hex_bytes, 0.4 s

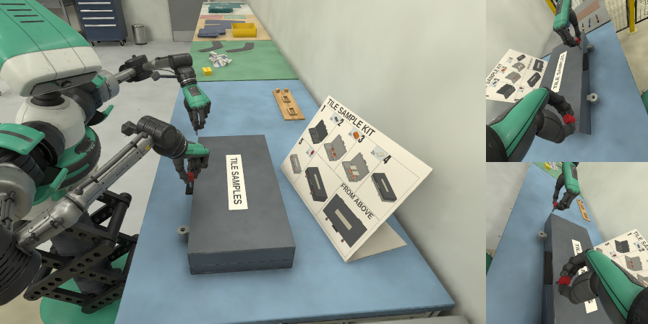R -142 481 609, 0 100 1, 43 -1 90, 12, tips 16 32 125, 24 59 125, 6 59 125, -11 43 56, -22 41 51. L -165 483 902, 0 100 0, -57 0 82, 12, tips 14 -32 124, 23 -58 125, 6 -59 125, -10 -43 56, -22 -42 51. Base. Camera 627, 0 58 81, 100 0 0

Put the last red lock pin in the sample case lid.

800800800800800800FFF800800800800800800800800800800800800800800800800800800800800800FFD8008008008008008008008008008008008008008008007324F77F7
